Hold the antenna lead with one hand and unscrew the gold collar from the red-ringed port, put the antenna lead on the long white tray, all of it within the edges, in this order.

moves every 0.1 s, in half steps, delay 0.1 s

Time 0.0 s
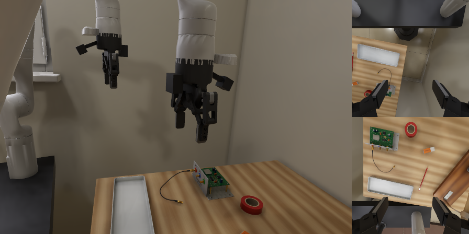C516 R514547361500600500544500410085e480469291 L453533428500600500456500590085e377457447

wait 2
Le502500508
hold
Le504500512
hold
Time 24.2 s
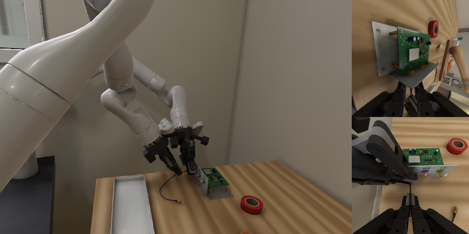C516 R511600416557581514524500403001e480481350 L523601419518572433519431431016e440503477

L500498500557500515500
L501496498557500515500
L503496499558500514500
L501500498555500514500
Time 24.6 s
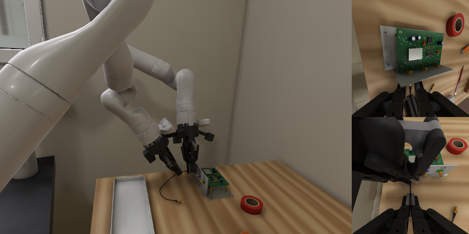C516 R511601416557581514524500403001e480481350 L523600419509594467525465410016e442501450

L499500497551500514500
L502500501543500511484
L501500498529500507500
L500502500509500501500
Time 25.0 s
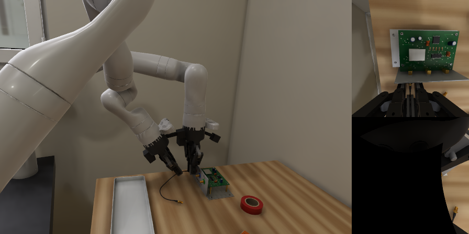C516 R511601416557581514524500403001e480481350 L523600418500600500527500404016e446511433

L501502503483500496500
L499500504463500490500
L500498500452500486500
L500498500445500486500
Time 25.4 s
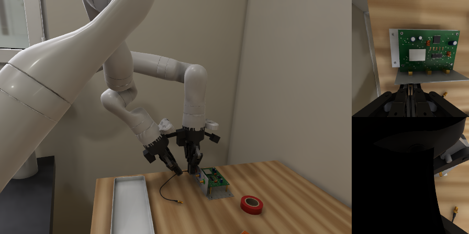C516 R511601416557581514524500403001e480481350 L523601419505598483526482405007e442502446

L500498500443500485500
L499500502446500484500
L500500500449500486500
R500500500 L500500500448500488500
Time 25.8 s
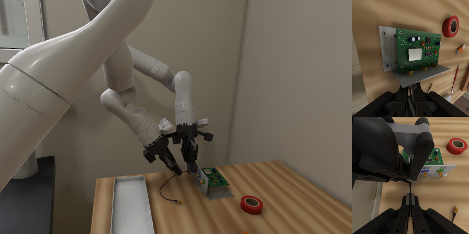C516 R511601416557581514524500403001e480481350 L523601419517578440521438425007e440502474

L499500502451500487510
L499498502468500491509
hold
L500498500517500506500
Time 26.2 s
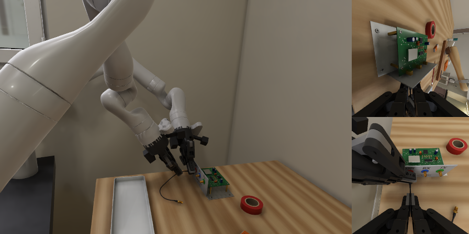C516 R511601416557581514524500403001e480481350 L523601419522560423516420443012e439511491

L500502500542500513500
L501494491551502514500
L501498498555500514500
L502500501557500515500
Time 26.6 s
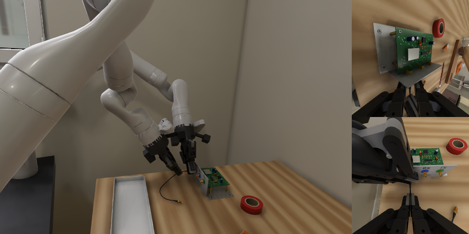C516 R511601416557581514524500403001e480481350 L523601419515580443522441423016e440501468

L501496496560500515500
L502498497558500514500
L502498494552500515500
L501502498548500514484
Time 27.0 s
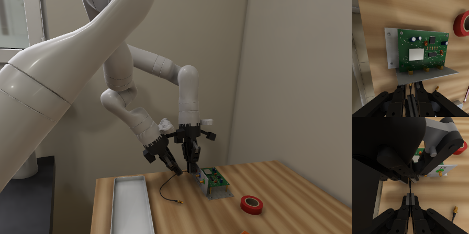C516 R511601416557581514524500403001e480481350 L523600419506598479526478406016e444504443

L499502497538500511500
L499502497524500506500
L499504502503500499500
L500502500476502494500
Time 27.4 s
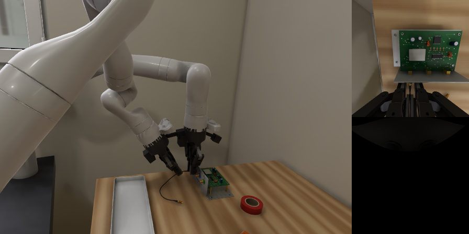C516 R511601416557581514524500403001e480481350 L523600418500600501527501404010e446511433

R499500502 L499500502459502490500
L499500502449500486500
L497500501445500486500
L498502499445500486500
